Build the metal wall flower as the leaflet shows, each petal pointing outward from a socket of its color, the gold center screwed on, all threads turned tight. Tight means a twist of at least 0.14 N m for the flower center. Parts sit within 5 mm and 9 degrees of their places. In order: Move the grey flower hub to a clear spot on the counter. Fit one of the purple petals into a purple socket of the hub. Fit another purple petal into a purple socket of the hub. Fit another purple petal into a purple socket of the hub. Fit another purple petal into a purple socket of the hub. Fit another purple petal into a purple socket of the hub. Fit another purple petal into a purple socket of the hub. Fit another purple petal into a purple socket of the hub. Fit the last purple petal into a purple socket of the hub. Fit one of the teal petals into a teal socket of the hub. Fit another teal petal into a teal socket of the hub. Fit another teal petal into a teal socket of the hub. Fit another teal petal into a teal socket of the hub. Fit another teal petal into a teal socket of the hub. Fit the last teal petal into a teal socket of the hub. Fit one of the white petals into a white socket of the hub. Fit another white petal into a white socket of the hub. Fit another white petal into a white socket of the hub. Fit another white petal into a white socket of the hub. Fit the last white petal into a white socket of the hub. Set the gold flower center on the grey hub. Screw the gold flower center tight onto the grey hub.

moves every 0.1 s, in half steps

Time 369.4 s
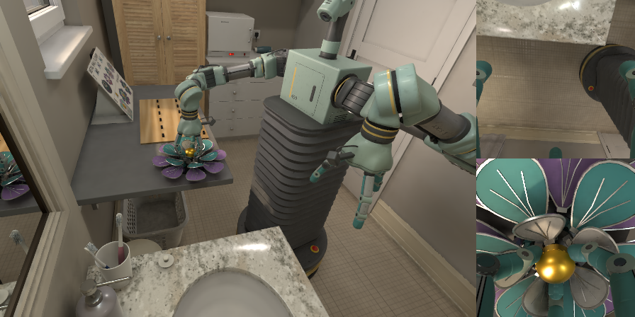C535 R466643460501600500493500400035t500475645i522511646m477514646e472592530 L572592355500600500420500560142t500582647i571459647m429459647e635562365

hold
hold
hold
R497502505501508502500
R497502505501514502500
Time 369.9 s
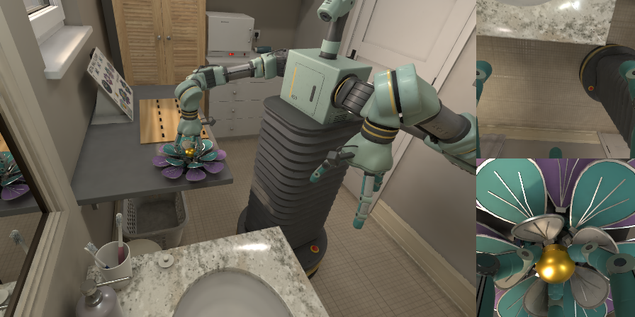C535 R466643460501600499491500400035t500475645i521511646m477514646e472593531 L572592355500600500420500560142t500582647i571459647m429459647e635562365

R497502505501518502500
R497502505501520502500i466482475
hold
hold
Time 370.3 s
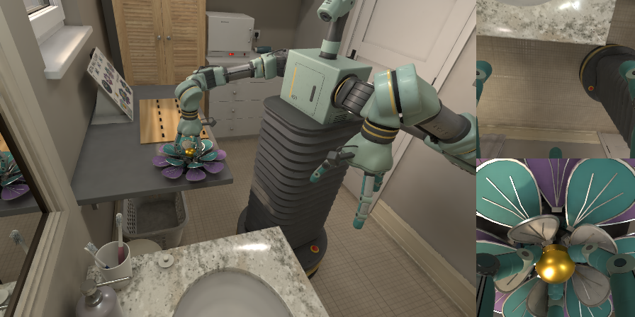C535 R467643460501600499483500402035t500475645i521511646m476514646e472593530 L572592355500600500420500560142t500582647i571459647m429459647e635562365

hold
R497502505501504502500
hold
hold
R497502505501508502500
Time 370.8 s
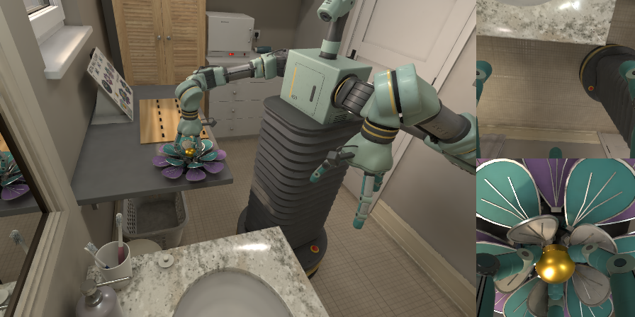C535 R467643460501600499482500402035t500475645i521511646m476514646e472593530 L572592355500600500420500560142t500582647i571459647m429459647e635562365

R497502505501514502500
R497502505501518502500
R497502505501520502500
hold
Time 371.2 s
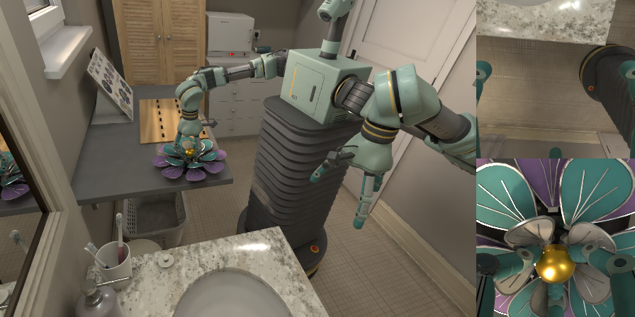C535 R467643460500600500474500403035t500475645i521511646m476514646e472594530 L572592355500600500420500560142t500582647i571459647m429459647e635562365

hold
R497502505502506499500
hold
hold
Ri466482476m530475478
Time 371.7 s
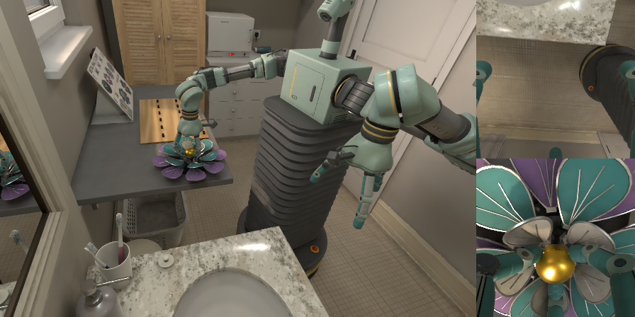C535 R467643460500600500472500404035t500475645i521511646m476514646e472594530 L572592355500600500420500560142t500582647i571459647m429459647e635562365

Rt500522490i473485484m524480485
Rt500508497i490495496m509493496
Rt500499500i501500500m500501500
Rt500498500i502501500m498501500
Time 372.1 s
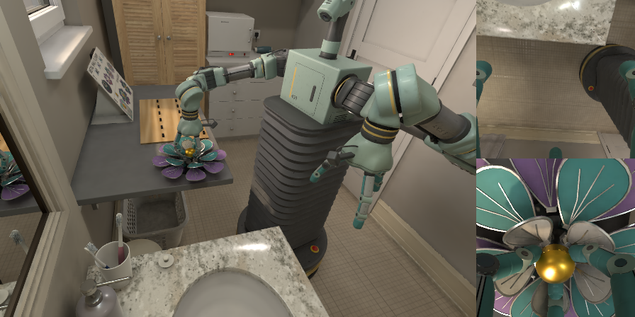C535 R466643460500600500471500404037t500474646i522512646m476514646e472594530 L572592355500600500420500560142t500582647i571459647m429459647e635562365

Rt500497500i502501500m497501500
R497504505
hold
Rm496501500
R497502505500500500500i501501500
R497496505500490500500m495501500
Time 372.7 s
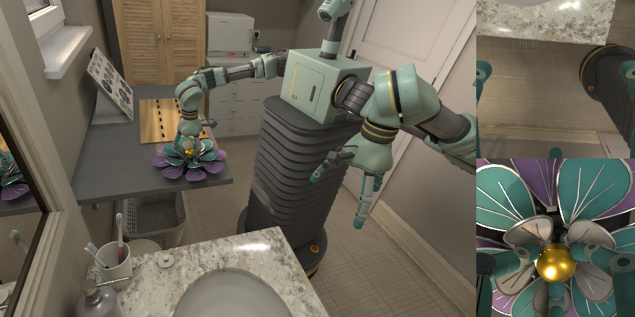C535 R466643461500600500471500404039t500472646i523513646m476515646e472594530 L572592355500600500420500560142t500582647i571459647m429459647e635562365

R498488504500478500500m494501500
R498488504502460499500i501500500
R498490504502442499500
R498494504502416499500t500501500m496502501
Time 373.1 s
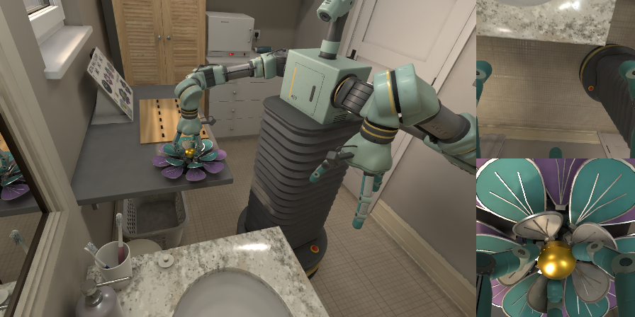C535 R466642461500600500493500400044t500471646i525515647m472515645e472592530 L572592355500600500420500560142t500582647i571459647m429459647e635562365

R501496504500392500500
R501496504500372500500i499498499
R501496504499362498500m501500500
R500496503499358498500i498498499m504499500
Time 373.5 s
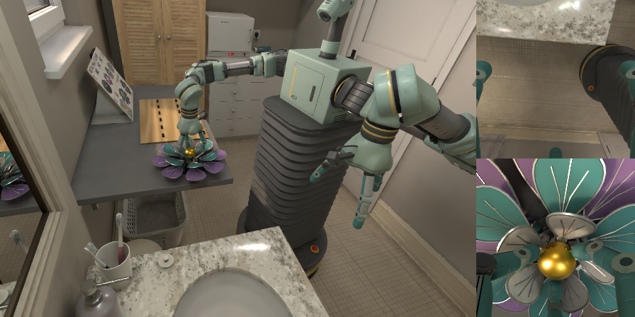C535 R466642461500600500556500417044t500472646i525514646m471516646e471586531 L572592356500600500420500560142t500582647i571459647m429459647e636562365

R500498503499358498500m505499500
R501498502500364500500i498498500m504499500
R500498503500374500500
R501498504500396500500
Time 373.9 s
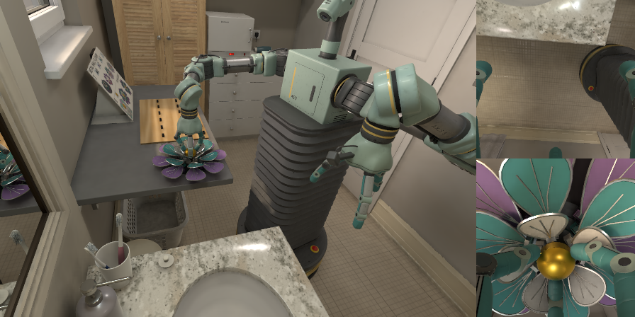C535 R466642461500600500597500474041t500472646i524513646m474515646e470581531 L572592355500600500420500560142t500582647i571459647m429459647e636562365

R501498504500418500500e500492497
R501502504500440500500m502499499
R501506502500454500500
R501506502500470500500
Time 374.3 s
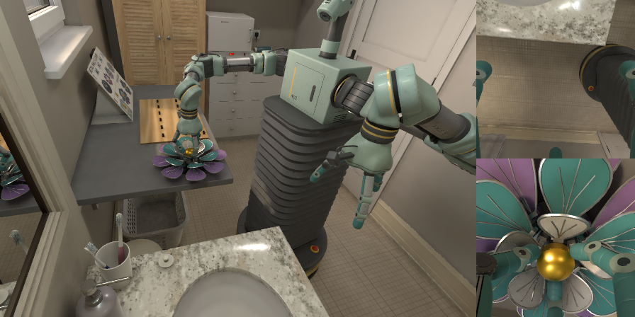C535 R466642461500600500600500508041t500472646i524512646m474514646e470580531 L572592355500600500420500560142t500582647i571459647m429459647e636562365

hold
hold
R501500504t500499500i499500500m503499500
hold
Rt500502500i493498498m506497499
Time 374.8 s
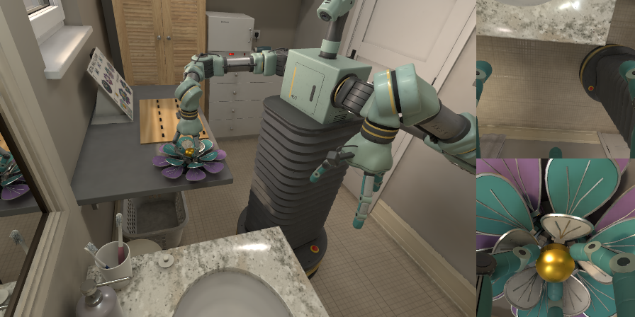C535 R466643461500600500599500513040t500472646i524512646m474515646e470580531 L572592356500600500420500560142t500582647i571459647m429459647e636562365

Rt500514495i480490491m519490492
Rt500525489i469483481m531483482
Rt500527486i467481477m534480477
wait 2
Rt500513494i483490491m519489491
Rt500500501i500500501m500500501
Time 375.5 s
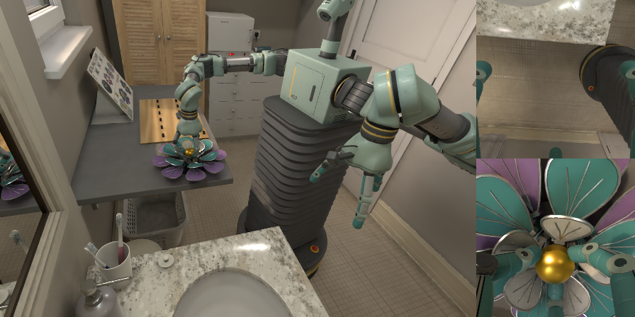C535 R466643461500600500599500513036t500474645i521511645m476514646e470580531 L572592356500600500420500560142t500582647i571459647m429459647e636562365

Rt500498500i501501500m499501500
Rt500498500i502501500m498501500
Rt500498499i502501499m498501499
Rt500498500m499501500
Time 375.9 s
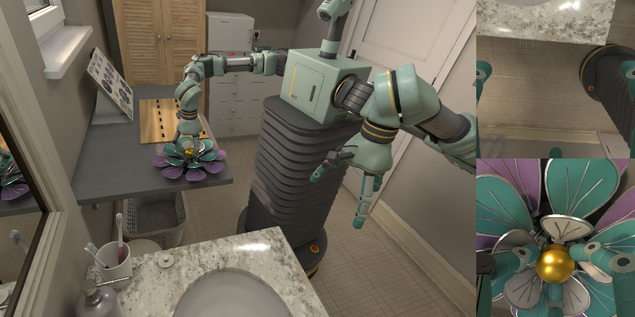C535 R466643461500600501599500513041t500472645i524513646m473515645e470580531 L572592355500600500420500560142t500582647i571459647m429459647e636562365

Rm499501500
hold
R501498502500508500500
R501498502500524500500t500498500m498501500
R501498502500538500500t500497501
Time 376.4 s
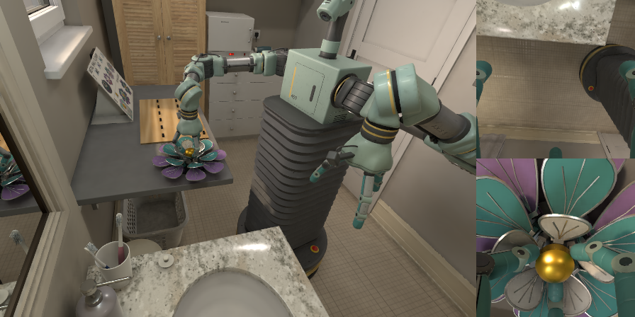C535 R466643461500600501600500507042t500471645i524513645m473516645e470580531 L572592355500600500420500560142t500582647i571459647m429459647e636562365

R501498502498546501500m498501501
R501500504498542501500
R501500504500528500500m501500500
Ri499502501m502499500
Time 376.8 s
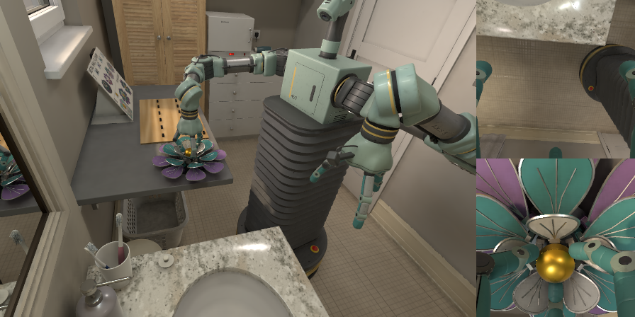C535 R466643461500600500599500486043t500471645i525511645m472516646e470581531 L572592356500600500420500560142t500582647i571459647m429459647e636562365

Rt500497501i499503501
hold
Ri499504500
Rt500501502i500504501m503498501
hold
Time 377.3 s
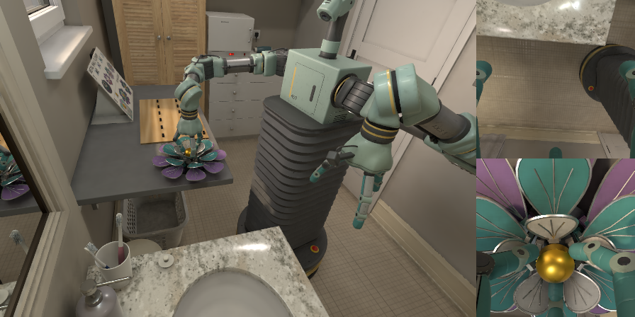C535 R466643461500600501599500485041t500472645i524511646m473516646e470581531 L572592355500600500420500560142t500582647i571459647m429459647e636562365

Rt500502501i501503501m504498500
Rt500504500m500500499
Rt500505499i492498498m508495497
Rt500516493i478490489m522487489
Rt500525487i467483479m534480479
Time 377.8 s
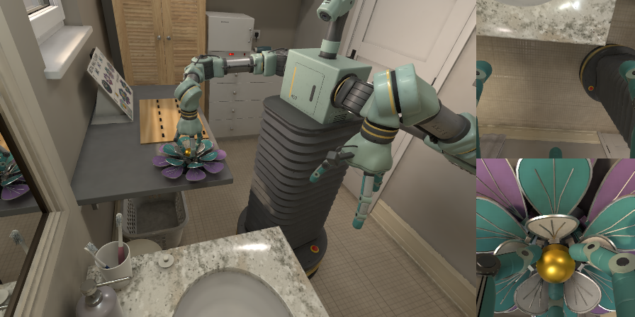C535 R466643461500600501599500485037t500475646i523512646m475514646e470581531 L572592355500600500420500560142t500582647i571459647m429459647e636562365

Rt500527485i466482477m536479476
hold
hold
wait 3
R503500503498506501500
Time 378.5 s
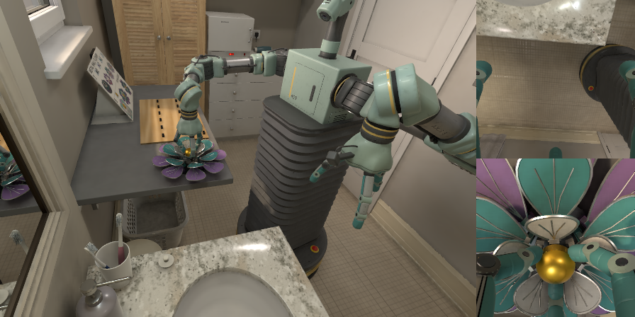C535 R466643461500600501599500485035t500476645i522511645m476514646e470582531 L572592355500600500420500560142t500582647i571459647m429459647e636562365

R503502503498512501500
R503504503498518501500
R503504503500518500500
R503504503500514500500
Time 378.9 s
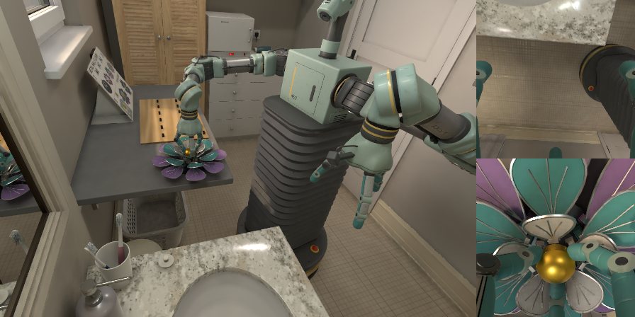C535 R466643461500600500598500478035t500476645i523510645m477515646e470582531 L572592355500600500420500560142t500582647i571459647m429459647e636562365

hold
hold
hold
Ri465485477m533477477
hold
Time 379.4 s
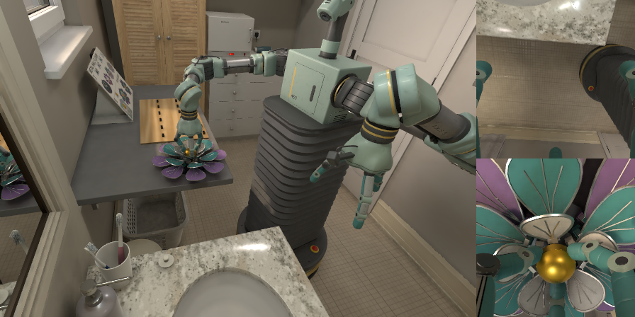C535 R466643461500600501597500475035t500476645i523509645m478515646e470582531 L572592355500600500420500560142t500582647i571459647m429459647e636562365

hold
R503502503498508501500
R503502503498514501500i464486477m533477477
R503502503498518501500
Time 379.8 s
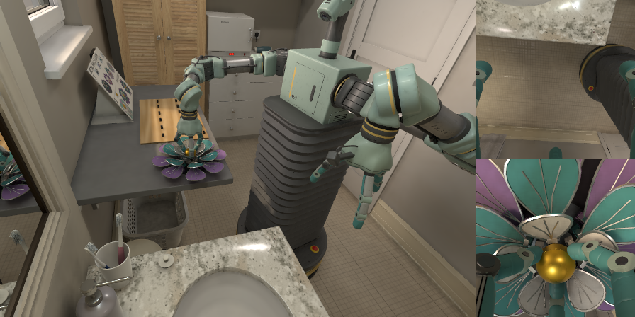C535 R466643461500600500596500473035t500476645i523509645m477515646e470582531 L572592356500600500420500560142t500582647i571459647m429459647e636562365

R503502503498520501500
hold
hold
hold
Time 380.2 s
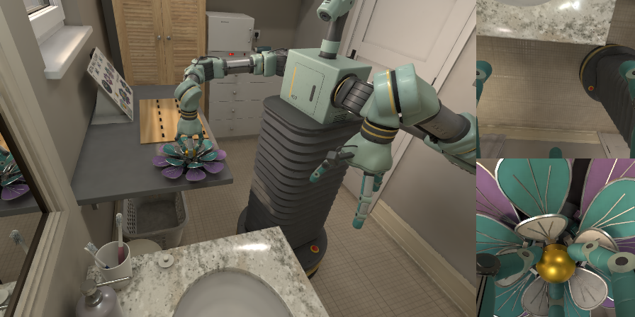C535 R466643461501600500594500466035t500476645i523510645m477515646e470583531 L572592356500600500420500560142t500582647i571459647m429459647e636562365

hold
R501504504498508501500
R503504503498514501500
R503502503498518501500i464487477m532477478
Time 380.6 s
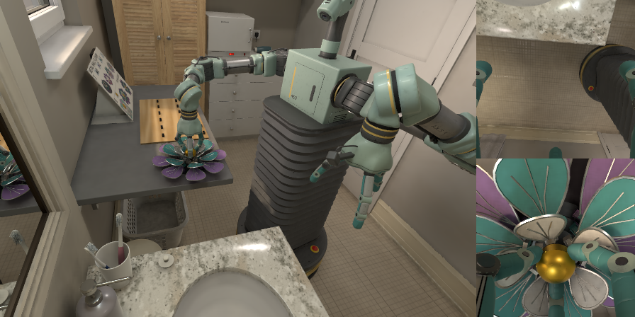C535 R466643461501600500593500463035t500476645i523510645m477515646e470583531 L572592355500600500420500560142t500582647i571459647m429459647e636562365

R503502503498520501500
hold
hold
hold
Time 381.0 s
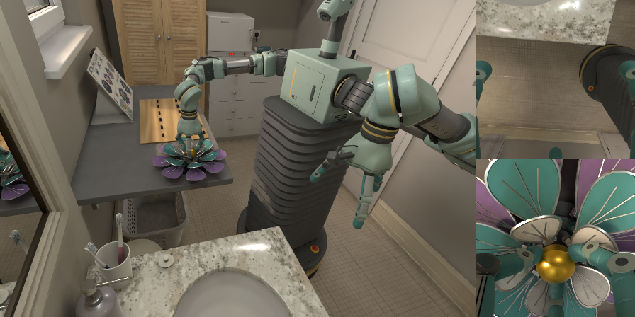C535 R466643461501600500590499456035t500476645i522511645m477514646e470584531 L572592356500600500420500560142t500582647i571459647m429459647e636562365

hold
R501504502500516503500
R501504502500530503500
R501504502500546503500
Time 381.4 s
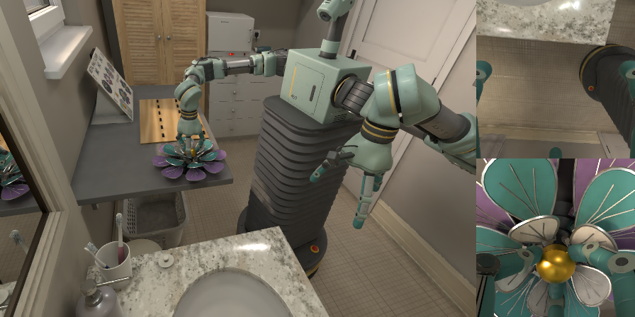C535 R466643461501600500587500451035t500476645i522511645m477514646e470584531 L572592356500600500420500560142t500582647i571459647m429459647e636562365

R500504503500554500500
R500504503500556500500
R500502503500552500500
R500502503501538502500
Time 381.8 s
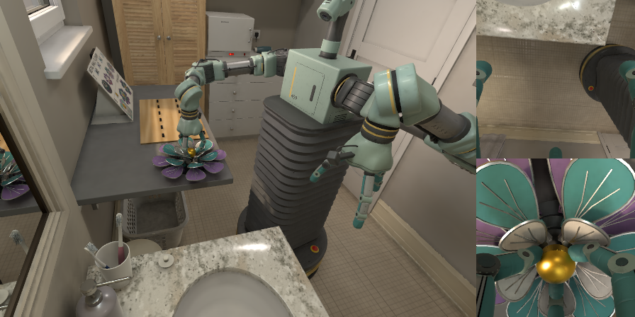C535 R466643461500600499571499429035t500476645i522511645m477514646e471586531 L572592356500600500420500560142t500582647i571459647m429459647e636562365

hold
hold
hold
hold
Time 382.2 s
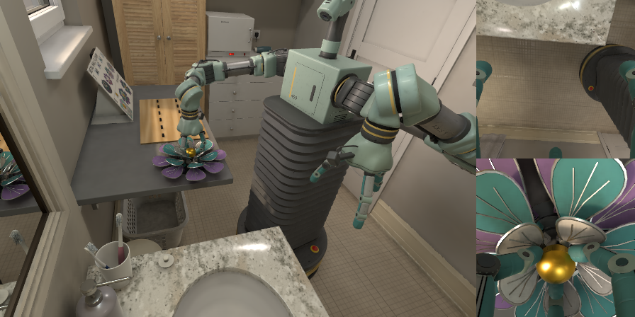C535 R466643461500600499564500423035t500476645i522512645m476514646e471587531 L572592356500600500420500560142t500582647i571459647m429459647e636562365

hold
R500502503502514499500
R500502503502530499500
R500502503502546499500
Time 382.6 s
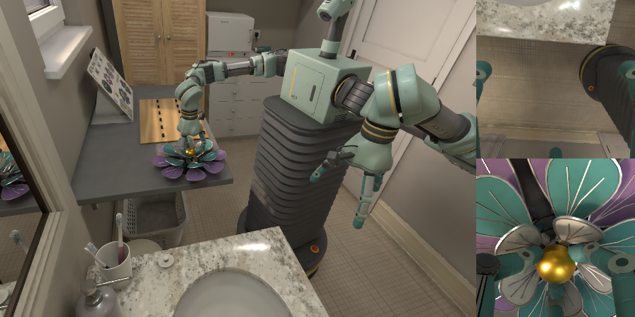C535 R466643461500600499557499418035t500476645i522512645m476514646e471587531 L572592356500600500420500560142t500582647i571459647m429459647e636562365

R498502501501554502500
R498502501501556502500
R498502501501552502500
R498502501500538500500
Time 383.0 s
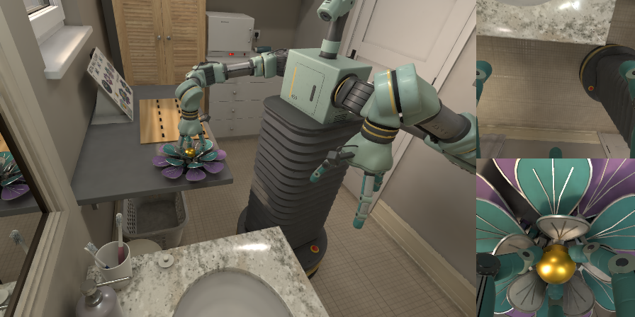C535 R466643461500600500532500405035t500476645i522512645m476514646e471589531 L572592356500600500420500560142t500582647i571459647m429459647e636562365

hold
hold
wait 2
Ri465484477m534478477
R497502503501504502500
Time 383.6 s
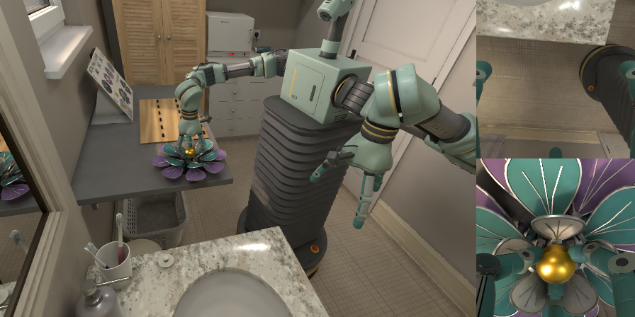C535 R466643461501600500527499404035t500476645i522512645m476514646e471590531 L572592356500600500420500560142t500582647i571459647m429459647e635562365

R497502503501514502500
R497502503501528502500
R497502503500544500500
R498502504500554500500
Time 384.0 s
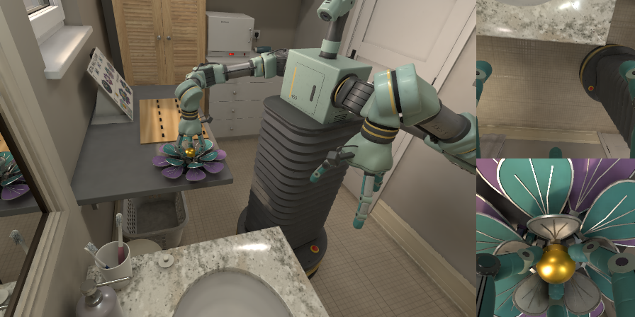C535 R466643461501600500516500401035t500476645i522511645m477514646e472590531 L572592355500600500420500560142t500582647i571459647m429459647e636562365

R498502504501556502500
R498502504501552502500
R497502503501538502500
hold
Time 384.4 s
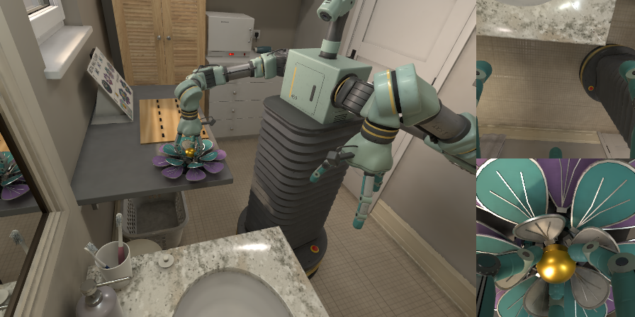C535 R466643461501600499490499401035t500476645i522511645m477515646e472593531 L572592355500600500420500560142t500582647i571459647m429459647e636562365

hold
hold
hold
R498502504503510503500
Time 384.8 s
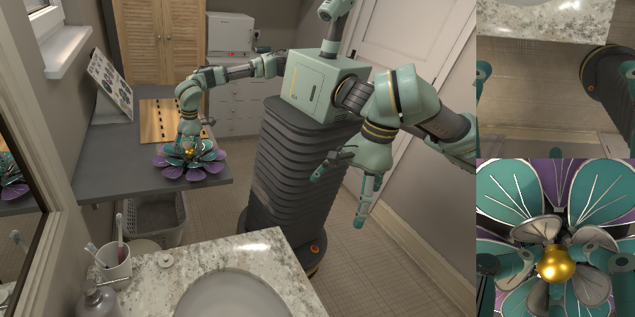C535 R466643461501600499486499401035t500476645i522511645m477515646e472593531 L572592356500600500420500560142t500582647i571459647m429459647e636562365

R498502504503514503500
R498502504501520502500
R498502504503520500500
hold
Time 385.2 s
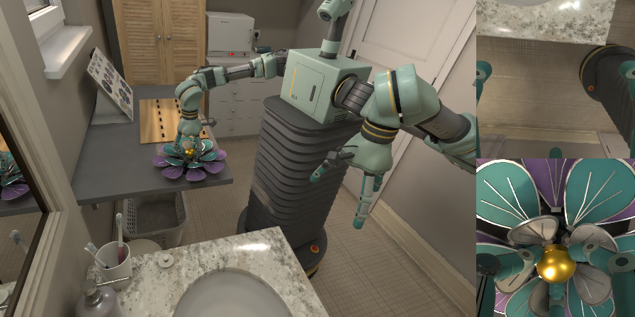C535 R466643461501600499479499402035t500476645i522511645m477515646e472593531 L572592355500600500420500560142t500582647i571459647m429459647e635562365

R498502504503510500500
hold
Ri464486476m532476477
hold
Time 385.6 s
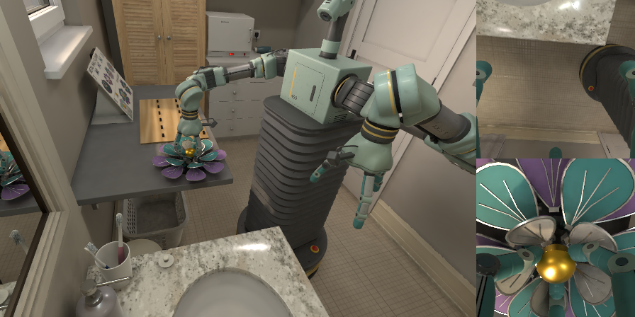C535 R466643461500600499476499403035t500476645i522511645m477515646e472594531 L572592356500600500420500560142t500582647i571459647m429459647e635562365

hold
R498502504501508502500
R498502504503514500500
R497502505502520499500
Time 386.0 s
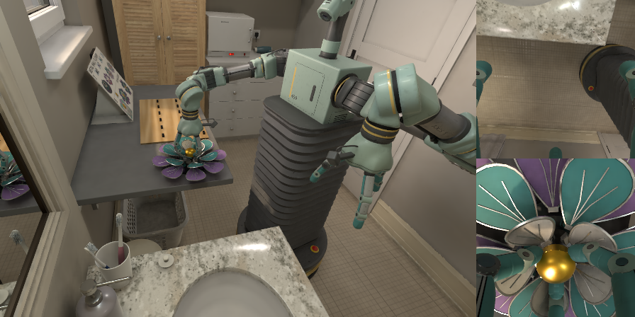C535 R467643461500600499474499404035t500476645i522511645m477515646e472594531 L572592356500600500420500560142t500582647i571459647m429459647e635562365

R495502504502520499500
R497502505502516499500
hold
hold
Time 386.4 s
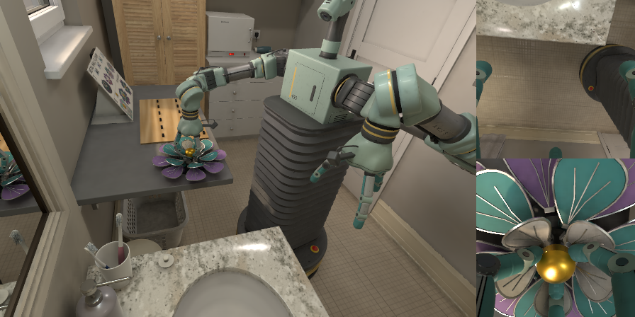C535 R467643461500600499466499406035t500476645i522511645m477515646e472594530 L572592355500600500420500560142t500582647i571459647m429459647e636562365

hold
hold
Rt500514494i480492491m518487491
Rt500499500i499500500m501500500
Rt500499500i501501500m499501500
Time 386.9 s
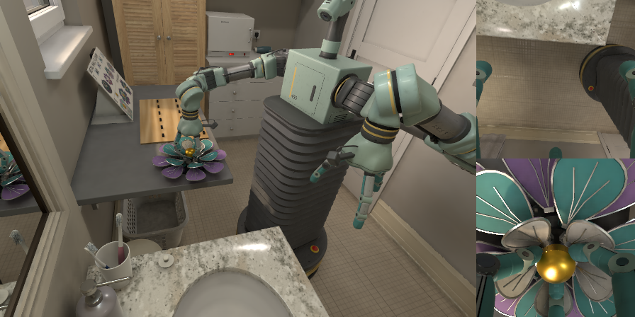C535 R466643461500600500465500406036t500475645i523511646m477515646e472594530 L572592355500600500420500560142t500582647i571459647m429459647e635562365

Rt500498500i502501500m498501500
R498504504t500498500i501501500m497501500
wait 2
Rt500499500m496501500
R498500504500494500500i501501500
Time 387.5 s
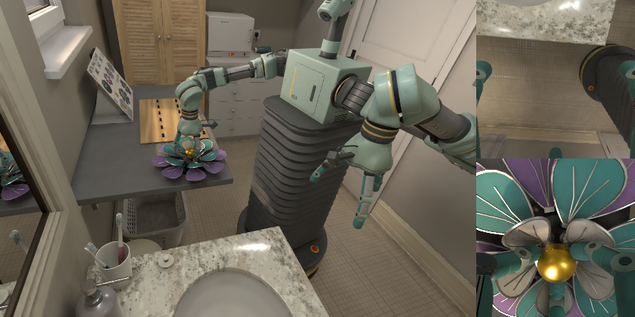C535 R466643461500600500465500406039t500473645i525512645m477516646e472594530 L572592356500600500420500560142t500582647i571459647m429459647e635562365

R498492504500484500500i501502500m495501500
R495488504500468500500t500498500
R497488503502452499500m495501500
R497490503502428499500t500499500
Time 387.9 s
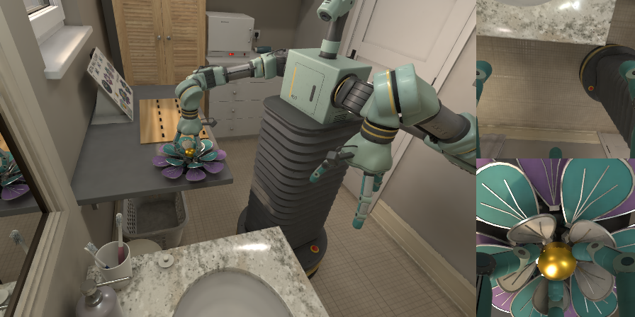C535 R466642461500600500478500403043t500472645i526514646m474515646e472592530 L572592355500600500420500560142t500582647i571459647m429459647e635562365

R500494503502400499500t500501500i499499500m497502501
R501496504500378500500
R501498504500362500500m500501501
R501498504499356498500i499498500m503500500
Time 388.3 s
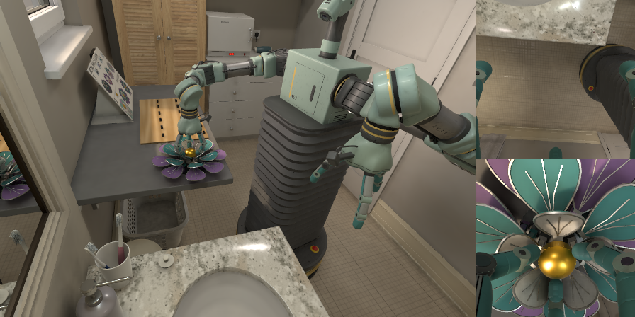C535 R466642461500600500535500406045t500473645i526514646m471517647e471587531 L572592355500600500420500560142t500582647i571459647m429459647e636562365

R500498503499352498500m503499500
R500498503499356498500e496470495
R501498502500362500500
R501496502500380500500
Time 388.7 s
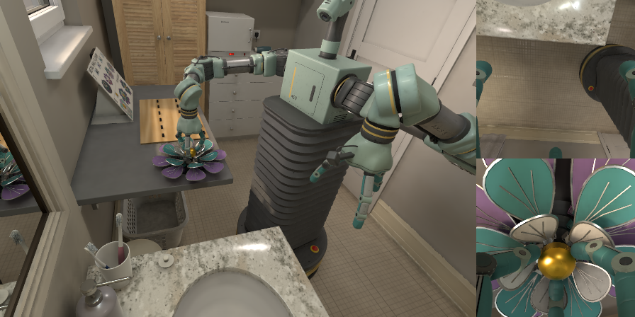C535 R466642461500600500590500457042t500473645i525513646m474516647e470582531 L572592355500600500420500560142t500582647i571459647m429459647e636562365

R501496502500404500500
R500498503500428500500
R501506504500446500500
R501506504500462500500
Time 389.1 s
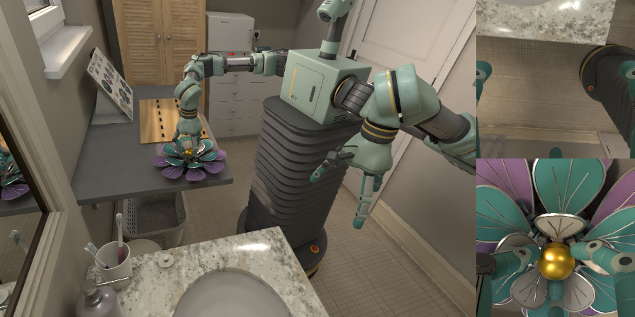C535 R466642461500600501600500502042t500473645i525512646m474516647e470579531 L572592355500600500420500560142t500582647i571459647m429459647e636562365

hold
hold
R501500502500496500500
Rm501500499
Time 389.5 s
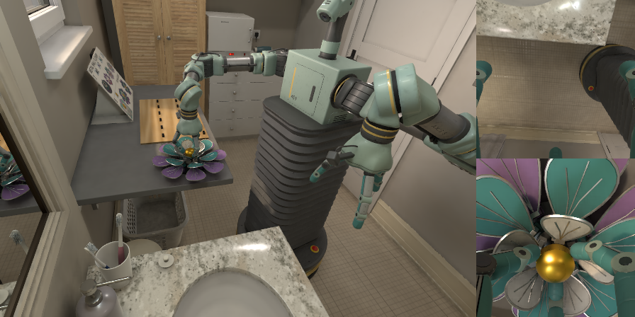C535 R466643461500600501599500512042t500473645i525512646m474516647e470579531 L572592355500600500420500560142t500582647i571459647m429459647e636562365

hold
Rt500497501i496500501
Rm499500501
hold
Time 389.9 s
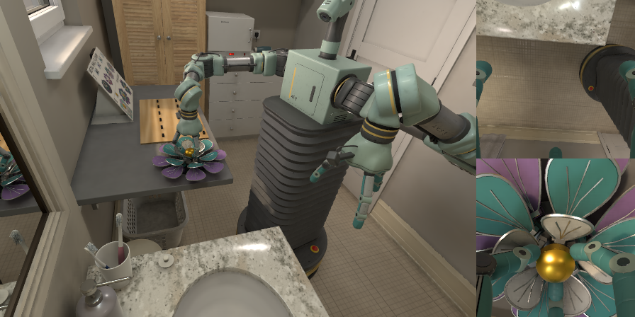C535 R466643461500600501599500512041t500472645i523513647m474515646e470579531 L572592355500600500420500560142t500582647i571459647m429459647e636562365

Rt500503500i494497498m505497499
Rt500514495i480489490m520489491
Rt500525488i469482479m532482481
Rt500526486i466481475m534481477
